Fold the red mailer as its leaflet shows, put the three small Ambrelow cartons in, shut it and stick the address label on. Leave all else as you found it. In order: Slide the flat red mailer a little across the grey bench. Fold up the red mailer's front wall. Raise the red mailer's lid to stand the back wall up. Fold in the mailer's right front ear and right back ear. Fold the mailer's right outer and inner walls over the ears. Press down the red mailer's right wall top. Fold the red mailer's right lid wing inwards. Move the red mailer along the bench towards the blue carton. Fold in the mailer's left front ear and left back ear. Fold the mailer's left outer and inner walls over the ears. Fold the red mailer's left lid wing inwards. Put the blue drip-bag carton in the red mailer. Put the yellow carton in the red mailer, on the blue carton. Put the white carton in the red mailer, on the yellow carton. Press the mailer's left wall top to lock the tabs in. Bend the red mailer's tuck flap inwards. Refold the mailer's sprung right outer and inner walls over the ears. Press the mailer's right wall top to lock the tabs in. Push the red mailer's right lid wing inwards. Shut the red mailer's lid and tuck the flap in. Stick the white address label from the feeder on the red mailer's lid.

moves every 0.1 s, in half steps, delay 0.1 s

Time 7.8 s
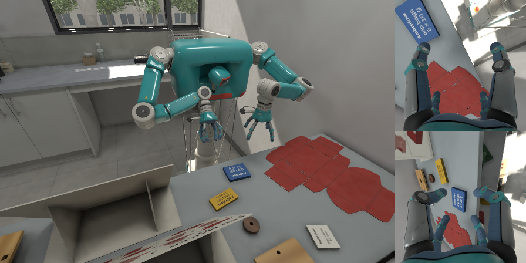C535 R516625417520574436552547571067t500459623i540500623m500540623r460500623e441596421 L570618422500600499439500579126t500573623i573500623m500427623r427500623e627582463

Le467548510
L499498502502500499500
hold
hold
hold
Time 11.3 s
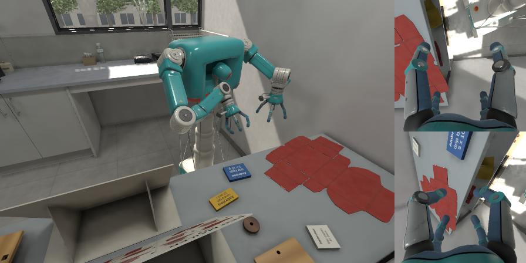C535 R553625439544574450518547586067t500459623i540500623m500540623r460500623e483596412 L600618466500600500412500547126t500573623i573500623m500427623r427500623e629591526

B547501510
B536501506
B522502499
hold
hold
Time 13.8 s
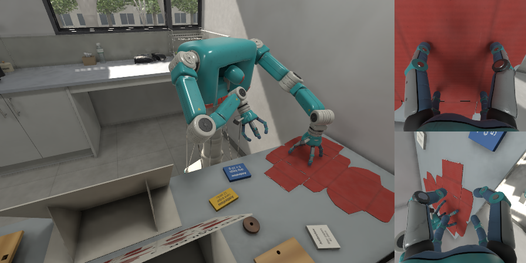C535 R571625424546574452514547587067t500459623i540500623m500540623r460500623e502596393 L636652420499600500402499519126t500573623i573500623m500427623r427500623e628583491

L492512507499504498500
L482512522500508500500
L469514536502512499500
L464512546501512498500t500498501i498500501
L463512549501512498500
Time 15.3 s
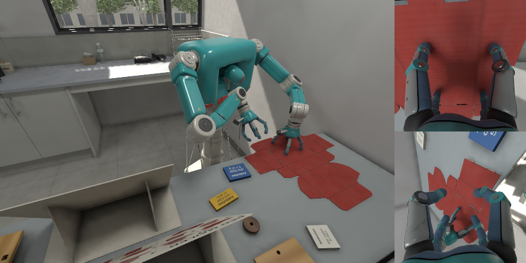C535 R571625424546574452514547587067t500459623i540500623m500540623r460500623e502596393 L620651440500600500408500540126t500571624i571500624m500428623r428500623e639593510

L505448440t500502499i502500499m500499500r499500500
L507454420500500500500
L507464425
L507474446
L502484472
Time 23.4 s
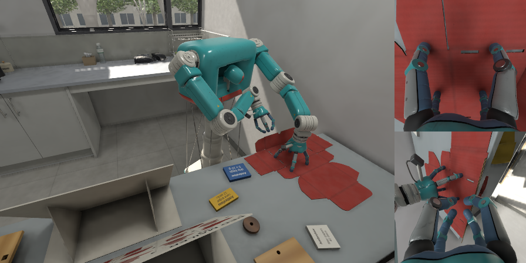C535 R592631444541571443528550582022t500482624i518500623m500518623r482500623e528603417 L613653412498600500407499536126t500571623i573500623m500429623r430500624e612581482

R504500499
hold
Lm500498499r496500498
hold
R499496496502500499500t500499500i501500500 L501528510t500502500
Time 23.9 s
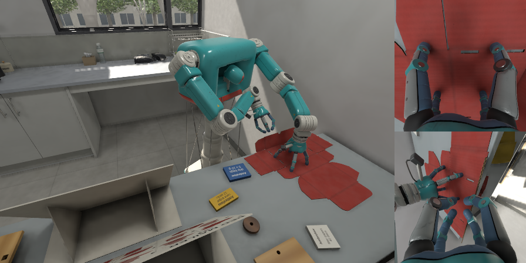C535 R592631444541571443528550582022t500482624i518500623m500518623r482500623e528603417 L614653412499600500407499536126t500572623i573500623m500429624r429500624e613581482

R493494490508502498500 L499520511501500496500m500497499r496500498
R484494482515506493500t500498500m500501500r499500500 L499510511501498496500t500501500r497500499
R473490473524512491500i501500500 L502500512501496496500
R463486467530514489500i501500500m500502500r498500500 L506492519
R460486464534514488500i501500500 L515492535t500500501r501500501
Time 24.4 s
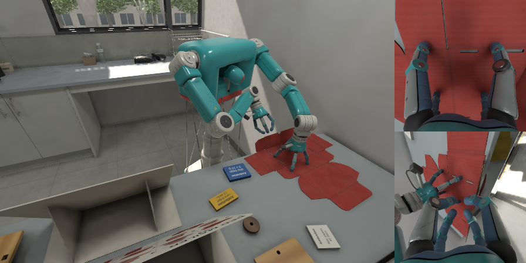C535 R590630442542574447532542585024t500481624i519500623m500518623r481500623e523604413 L614653412499600499406499535126t500573623i574500623m500426623r425500622e616583484

R462486465534514488500t500499500i502500500m500502500 L522496552501500498500t500499501m500501500r502500501
R464486465533516490500 L529500560
R468488462533514490500t500498500i502500500m500502500r499500500 L527500561t500499500
R476492455534514488500 L523500556
R487494450534514488500i502500500m500502500r498500500 L514500548500502500500
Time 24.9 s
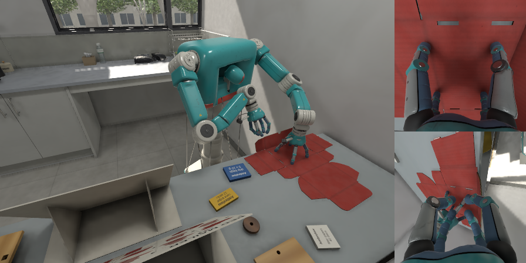C535 R580627433544583466547511588027t500480624i520500623m500520623r480500623e504609406 L619653424501600500406501534126t500573623i573500623m500427623r426500623e631587496

R493494448532516488500i501500500m500501500 L502502541500504500500t500499500e522518537
R495494449532516488500t500499500i502500500m500502500r498500500 L491502538502508499500
R495494447534514488500i501500500m500501500 L483502541502510499500
R495494447534514488500t500498500i502500500m500502500r498500500 L484502536500508500500i499500500
R495494447534514488500i501500500m500501500 L490502524500506500500
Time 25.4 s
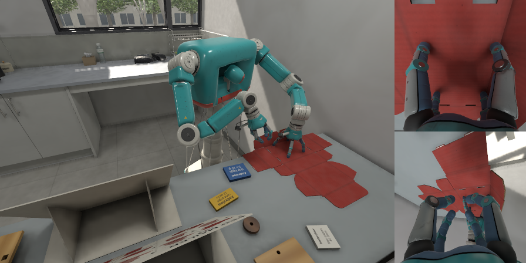C535 R577625418550586489558476577031t500478624i523500623m500523623r478500623e489611404 L620653437501600500408501538126t500573623i573500623m500427623r427500623e638590506

R495496449532514488500t500498500i502500500m500502500 L495508512i499500500
R497496449534514488500i501500500m500501500 L497516505r501500500
R499500450534514488500i501500500m500501500r498500500 L497522505
R506508452534516488500i501500500m500501500 L497522505
R513516454534516490500t500499500i502500500m500502500 L497522505496500495500i498500501m500501501
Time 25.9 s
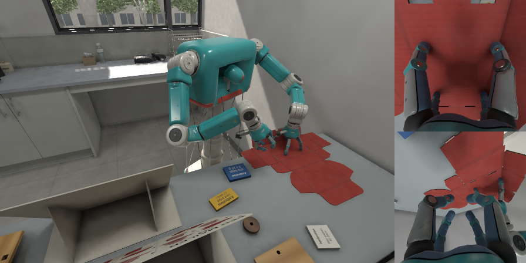C535 R577624405559580508563448557035t500475624i524500623m500524623r476500624e480611404 L619653439499600499409500541126t500573623i574500622m500427623r427500623e640591509

R520518456533514490500 L495522506491500492500r501500501
R521518458532514488500t500498500r499500500 L496520507486500489500
R521518458534514488500i501500500m500501500 L496520507486500488500t500498501i498500501r502500501
R520520456534514488500t500498500i501500500m500501500r498500500 L495522506486500488500m500502501r502500501
R521520458534514488500i501500500m500501500 L495522506484500490500i497500501
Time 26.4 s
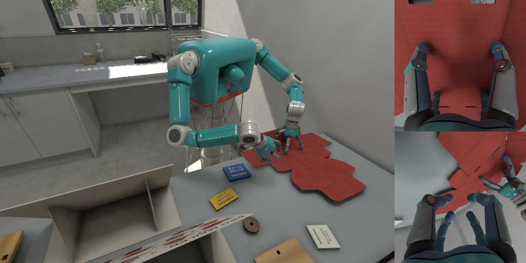C535 R582628394568570521563429531039t500474624i526500623m500526623r474500624e481613407 L619653440502600492409505541126t500573623i573500623m500427623r426500623e642592513

R521520458534516488500t500498500i502500500m500502500r498500500 L495522506484500490500
R524520461534516488500 L495522506486500488500
R524524470533514490500i502500500m500502500r498500500 L497522505486500489500r503500501
R528532483533514490500
R531536493534514488500t500499500 L497524503496500493500
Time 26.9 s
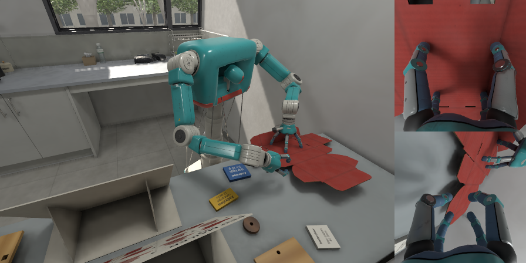C535 R588634383579552532556418495043t500471624i528500623m500528623r472500624e488615409 L619652440507597477409516539126t500573623i573500623m500426623r426500623e644593518

R534538500534514488500i501500500m500501500 Lm500503501r503500502
R532534501529514491500 Li497500502
R523524501521510494500 Lt500498502
R513514500511506497500 Lr504500501
R506506500506504498500 Lm500503501
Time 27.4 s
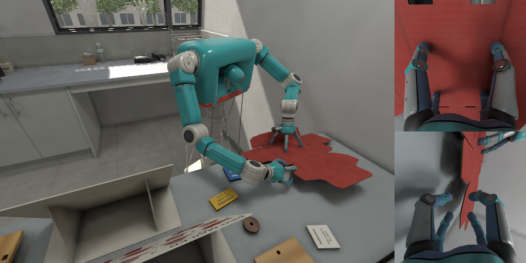C535 R596643382587535534547418467046t500470624i530500623m500530623r471500624e498616413 L619652440508597475409517539126t500573623i573500623m500427623r427500623e644594519

L498526501i496500501
Lt500498500
hold
Lm500504502r504500502
hold
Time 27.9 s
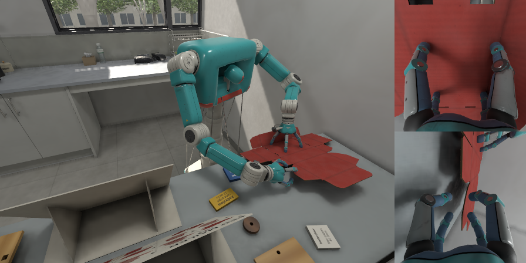C535 R597643382588534533545419464046t500470624i530500623m500530623r471500624e498617414 L619652440507597475409517539126t500573623i573500623m500426623r426500623e644594519

R499498496
Lr505500502
hold
Li496500502m500505502
hold
R502500499t500502500i498500500m500498500r502500500 Lr505500502
R509502502t500505498i495500498m500495498r506500498
R520502504t500503500i498500500m500498500r503500500
R530504508502500501500t500504499i496500499m500496499r505500499
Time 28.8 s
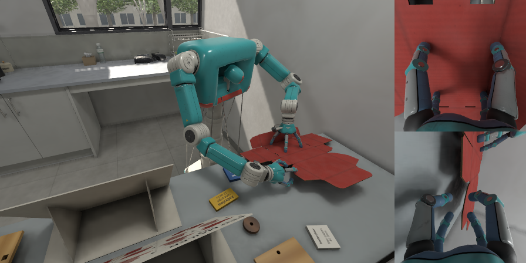C535 R597644382588534533545419464042t500472623i528500623m500528623r472500623e499616414 L619652440508597475409517539126t500573623i573500623m500427623r427500623e644594519

R537504512t500510496i486500495m500486495r514500494 Lr506500502
R537502512502500501500t500504500i496500500m500496500r504500500
R533502511t500502501i499500501m500499501r502500501
R528500510t500500502i501500503m500501503r499500503 Lt500497501m500505501
R528500508t500503501i498500501m500498501r502500501
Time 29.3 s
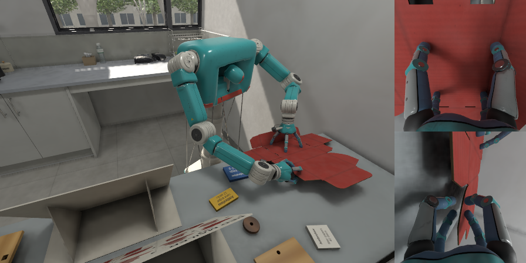C535 R606644385588534534546419462028t500479622i521500622m500521622r480500622e506614414 L619652440508597475409517539126t500573623i573500623m500427623r427500623e644594519

R523498508t500504501i497500501m500496501r504500501
R516498504t500504500i495500500m500495500r504500500 Li495500502m500505502
R507500502t500501499i499500499m500499499r502500499 Lt500497502
Rt500508496i489500495m500489495r511500495
Rt500513494i482500491m500482491r518500491 Lr507500503
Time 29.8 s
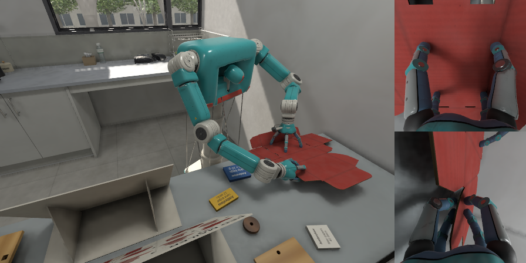C535 R611644387588534534546419462021t500484623i518500623m500518623r484500623e510613415 L619652440508597476409517539126t500573623i573500623m500427623r427500623e644594519

Rt500514493i480500489m500480489r520500489
Rt500513493i480500488m500481488r520500487
Rt500513492i479500485m500480486r521500484 Lt500497501
Rt500513491i477500484m500479485r522500483 Li495500501m500505502
Rt500514490i476500481m500477482r524500481
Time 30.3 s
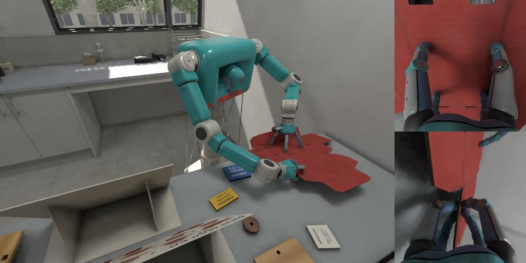C535 R611644387588534534546419462003t500492619i510500620m500509619r492500620e510613415 L619652440507597476409517539126t500573623i573500623m500427623r427500623e644594519

hold
Lm500505503
hold
hold
R498498499496498499500 L498526501503500495500i496500502r507500502
R498496501489496497500 L500528500508500498500
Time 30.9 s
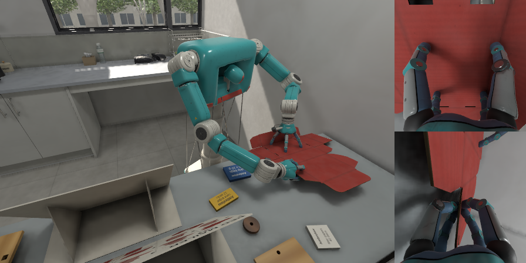C535 R611644387588534534546419462003t500493619i510500620m500509619r492500619e510613415 L619652440508597476409517539126t500573623i572500623m500427624r427500623e644594519

R497492503479492492500 L499530498515500500500r507500502
R495488506469488488500 L501532498520500502500i496500502m500506501
R494488508465488488500 L501534498524500503500
R493488512465486488500 L500534500524498503500
R493484517465486488500 L500534500520498502500t500496501
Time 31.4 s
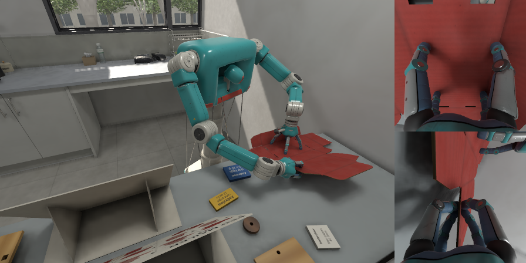C535 R610642388588534533540409486003t500492619i509500619m500509619r492500619e508614416 L619653440502600492409505541126t500573623i573500623m500428623r428500623e642592513

R491478519465486488500 L499532502513500500500
R490474522465486488500 L499532504508500498500m500505502r507500503
R490472522465486488500
R489472524465486488500
R489474526465484488500 Lt500496502
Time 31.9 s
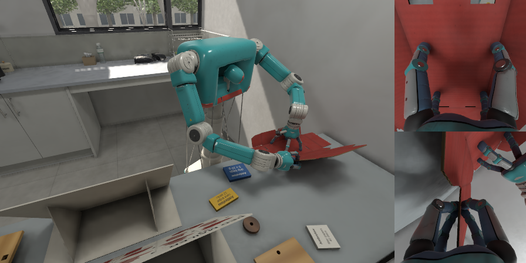C535 R608636394588533533528406520003t500492620i509500619m500508619r492500619e503618418 L619653439499600499409499541126t500573623i573500623m500428623r427500623e640590509

R488478529465484490500
R488480529465486490500 Lt500495502
R486482531465486488500
R486486531465486488500
R487488533465484488500 Lt500495502r506500503
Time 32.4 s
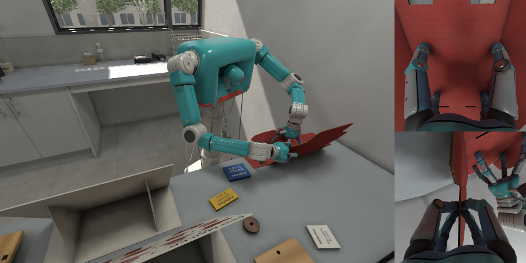C535 R605631402588533533513415551003t500492620i508500619m500508619r492500619e496620420 L619653439499600499409499541126t500573623i573500623m500428623r427500623e640590509

R485492534465484490500 Lm500504502
R486494536465486490500 L499526504
R485498534465486490500 L497520505
R488500529470488490500 L498494509501496496500e502506506
R490502524477490492500 L498462513501492498500r506500502e511496509
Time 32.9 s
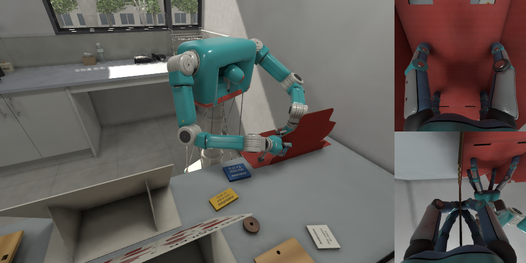C535 R602629411588533534496434575003t500492620i508500619m500508619r492500619e490623422 L619653440499600500409499541126t500572623i573500623m500428623r428500624e640590509

R493504517484494496500 L495424518499484498500m500502501r504500501
R493504512489496499500 L489400524499478498500t500502499i501500499m500498499r497500498
R497504509492496500500 L481398535499476498500t500504499i503500499m500497499r495500498
R496504507 L472404544500476500500r494500498
R497504505496498501500 L477438534500482500500t500502499i503500499m500498499
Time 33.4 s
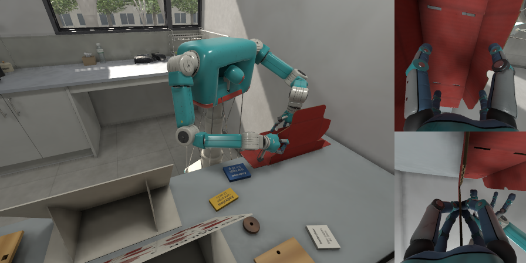C535 R601629414588533534490443581003t500492620i508500619m500508619r492500620e488624423 L616632447501600500403501525126t500572624i571500624m500429624r430500624e646585512

L490472516
R499504502
hold
hold
hold
L499500498
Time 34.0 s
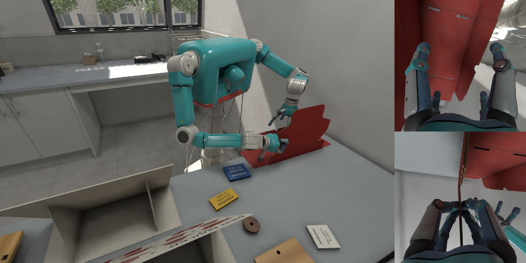C535 R600629414588533534489444582003t500492620i508500619m500508619r492500620e488624423 L614626450501600500402501520126t500572623i573500623m500428623r427500623e648584514

hold
hold
hold
R497504505496500501500 L484460522500490500500e521458502
R496506507494498500500 L470420538498480501500e535418500
R495506510491496498500 L468398533498474501500e531400491
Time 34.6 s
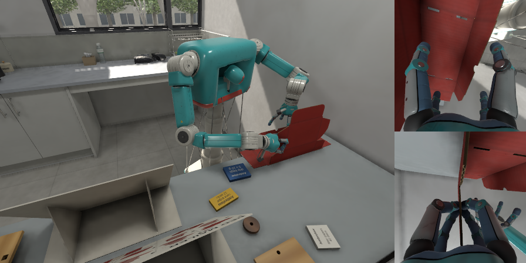C535 R600629414588533534489444582003t500492619i508500619m500508619r492500620e487624424 L613624452501600500401501517126t500572623i573500623m500428623r427500623e649580513

R495506510489496499500 L472396517501474502500e521400485
R495506510489496499500 L477392501501474502500e508400477
R493508512489496499500 L480394489501474502500e499400475
R493510517485494498500 L487416485498470501500e494424481
R491512519480492496500 L492442486498468501500e491454484
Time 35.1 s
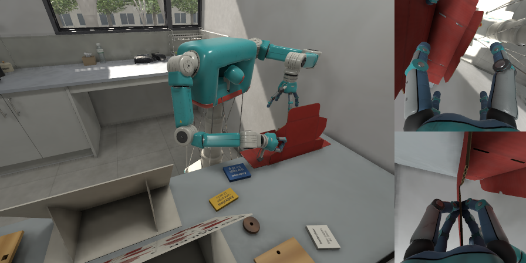C535 R599629417588533534485452586003t500492619i508500619m500508619r492500620e486624424 L606597455501600500400501494126t500573623i573500623m500428623r427500623e654554509

R491516519479492494500 L495472491496466501500
R492518521479492494500 L497488497494464502500
R490520524475490495500 L500496500494462502500
R490522524474490495500 L502498501494460500500i508500497
R490524522470490492500i479500483m500478483 L501498502496462499500i504500498
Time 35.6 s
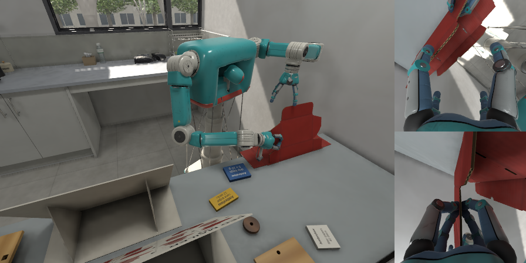C535 R597631422588533534476469592002t500493619i508500619m500508619r491500620e483625426 L605589454500600496407499462126t500573623i570500624m500428623r427500623e653547508

R489528524468488491500e483506513 L501498502496462501500
R489534524466486491500 L501496502494462502500
R491530526465486490500 L501496502494462500500i499500500
R490530524465486488500 L499496502494462500500
R492530521467488489500 L497498503496462501500
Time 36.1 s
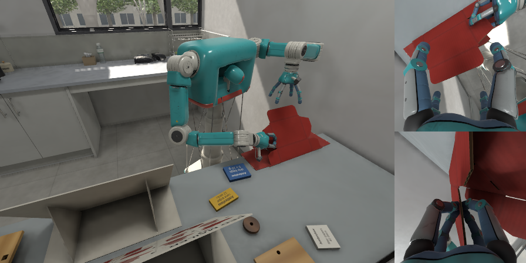C535 R595637428588533534464499593002t500492619i507500619m500508619r491500620e478626428 L605589454502600492427496432126t500573623i573500623m500428623r427500623e654547509

R493526519477490494500 L499498502496462501500
R494522514487494500500 L499498502494462502500
R497518509 L499496502494462502500
L499496502494462502500
L501496504495464504500
